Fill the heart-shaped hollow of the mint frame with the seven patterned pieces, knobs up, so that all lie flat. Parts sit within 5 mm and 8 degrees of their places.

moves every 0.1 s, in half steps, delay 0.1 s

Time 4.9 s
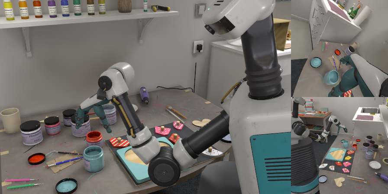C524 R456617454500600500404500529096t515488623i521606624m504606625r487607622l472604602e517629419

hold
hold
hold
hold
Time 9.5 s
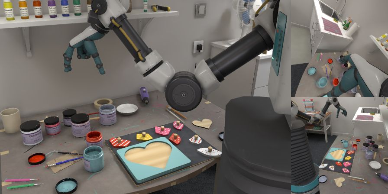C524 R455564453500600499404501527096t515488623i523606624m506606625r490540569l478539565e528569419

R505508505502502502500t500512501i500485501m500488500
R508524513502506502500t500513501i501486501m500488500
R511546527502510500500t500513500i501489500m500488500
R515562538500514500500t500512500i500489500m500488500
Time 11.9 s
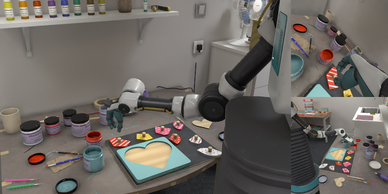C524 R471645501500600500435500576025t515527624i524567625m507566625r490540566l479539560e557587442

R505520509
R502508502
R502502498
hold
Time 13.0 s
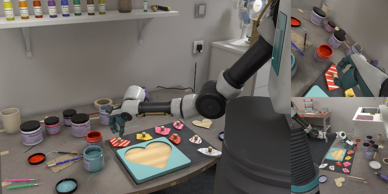C524 R472651504500600501437500578025t515527624i524567625m507566625r490540566l479539560e555586444

hold
hold
R502500502
R502506504498500500500
R502516504
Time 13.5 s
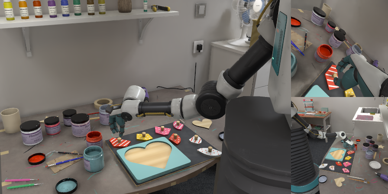C524 R472651504500600500437500578025t515527624i524567625m507566625r490540566l479539560e555586443

R500522500
R500526498
R500520498
R502514498
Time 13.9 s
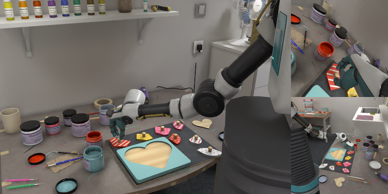C524 R472656505500600499437500578025t515527624i524567625m507566625r490540566l479539560e553584444

hold
hold
R502496498
hold
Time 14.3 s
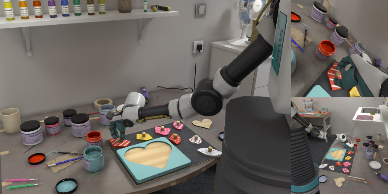C524 R472658505500600500437500578025t515527624i524567625m507566625r490540566l479539560e552584444

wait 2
Rt500505500i500495500m500495500
hold
Ri500495500m500495500
Rt500504500i500495500m500495500
Rt500504500i500495500m500495500
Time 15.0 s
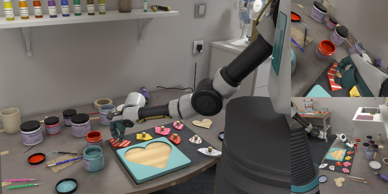C524 R472658504500600500437500578016t515531624i524562625m507562625r490540566l479539560e552584444

Rt500504500i500495500m500497500
Rt500499500i500494500m500500499
Ri500494500
Ri500494500
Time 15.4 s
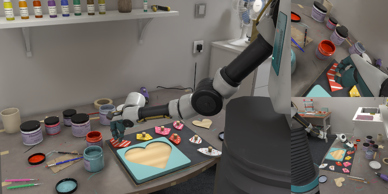C524 R472658504500600500437500578010t515533625i524556626m507560626r490540566l479539560e552584444

Rt500505499i500500499m500497500r500500499l500500499
R500488498r500500497l500500498
R500474498t500506499i499502499
R502456498t500504499m499496498l500501498
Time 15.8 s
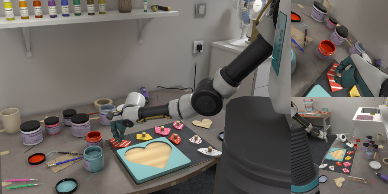C524 R472658504500600499437500578008t516533624i524552625m507560626r490540565l479539559e552584444

R504444498m500498499r500501499
R505446495500504500500r500501499
R511458491500510500500t499502501i501497501m500497501r500500503l500499502
R520476483500520500500m500496501
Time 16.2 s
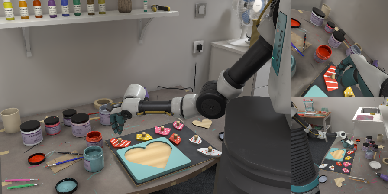C524 R473648504500600500438500579003t516537623i523554625m507556625r490541563l478540557e556586444

R531486474500530500500t500503501m500496501
R536494469500536500500t500505500m500496500
R536496469500536500500t500504499i499498499m500498499r500500499
R522496481500522500500m500498499r500500498l501501499
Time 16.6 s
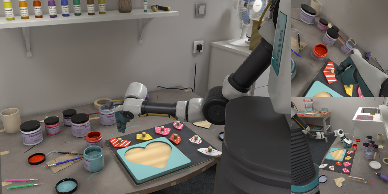C524 R478646500499600500454500589000t515540625i524551626m507552626r490540566l478539559e560590439

hold
Rt500503499r500500498l501501498
R502496498500500500500
R502496498r500500498l500500499
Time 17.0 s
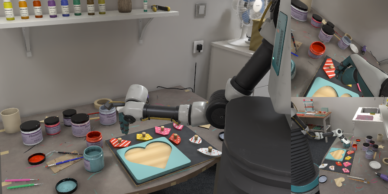C524 R481646498499600500463500593000t515541624i523550625m507551625r490540564l479540558e561591437

hold
hold
hold
R486500514502486500500
R471504528502472498500t501500500i500501500m500501500
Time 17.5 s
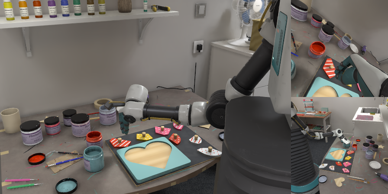C524 R481646498499600500463500593000t515541624i523551625m507551625r490540563l479540557e562591437

R464514537502464498500t500493500i501509501m500509500r500500502l500500501
R468526530500466500500t500487500i502514500m500514500l500500502
R480528519500480502500t500487500i500513500m500513500r500500502
R495522505500492502500i499509499r500500502
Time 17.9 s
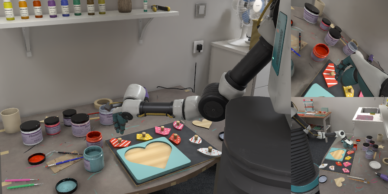C524 R474649504501600500444500583008t515535624i524558626m507559625r490540564l478540558e556587443

R502512498l500500501
R502504498
R500500498
hold
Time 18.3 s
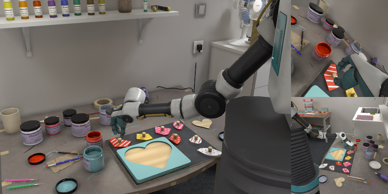C524 R473653505500600500441500581025t515527624i523567625m507566625r490540566l478540559e554585444

hold
hold
R502508498
R502522498
R502524498
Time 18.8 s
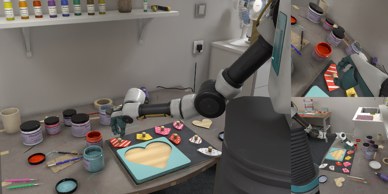C524 R473654505500600500441500581025t515527624i523567625m507566625r490540566l478540559e554585444

R502518498
R502510498
R502502498
hold
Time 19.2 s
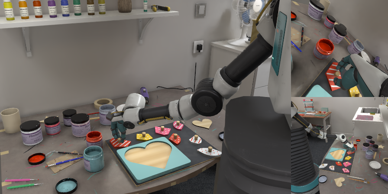C524 R473659505500600500441500581025t515527624i523567625m507566625r490540566l478540559e552584444

hold
Rt500505500i500496500m500495500
hold
Rt500505500m500495500
Rt500504500i500496500m500494500
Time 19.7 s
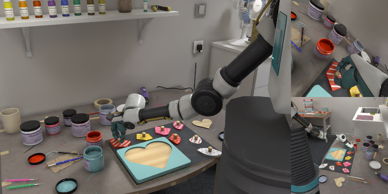C524 R473659505500600500441500581018t515530624i523564625m507563626r490540566l478540559e552584444

Rt500504500m500495500
Rt500504500i500496500m500494500
Rt500499500i500496500m500500499
Ri500496500
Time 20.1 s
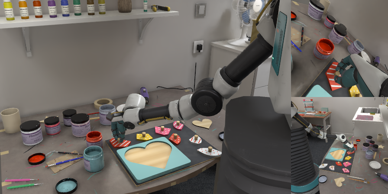C524 R473659505500600500441500581012t515533625i523561625m507558626r490540566l478540559e552584444

Rt500505499i500500499m499496499r500500499l501500499
Rr500500498l501500498
R502490498t500506499i500501500
R502476498r500501498l500500498
